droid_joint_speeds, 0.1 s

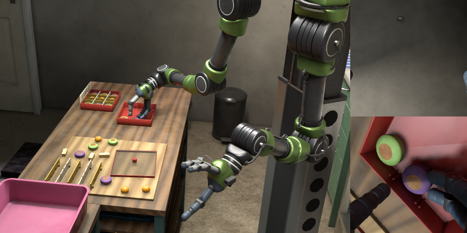R joints 78 14 69 68 -92 82, 342 -623 45, 46 14 -88, -84 -25 -48, 43, tips 0 -30 145, 12 30 147, -12 29 146. L joints 20 -15 134 0 -69 0, 531 383 334, 94 34 0, 0 0 -100, 126, tips 0 75 145, 12 -74 147, -12 -74 147. Torso joints 679. Base. Camera 946 1251 1023, -35 -82 -45, -92 38 3

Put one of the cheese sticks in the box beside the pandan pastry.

[-0.36, -0.21, 0.63, -0.17, -0.14, 0.39, 0.66, 0.000, 0.000, 0.000, 0.000, 0.000, 0.000, 0.000, 0.000, 0.000, 0.00, 0.00, -0.01, 0.00, 0.00, 0.00, 0.00, 0.000, 0.000, 0.000, 0.000, 0.000, 0.000, 0.000, 0.000, 0.000, 0.000, 0.000, 0.000, 0.00]
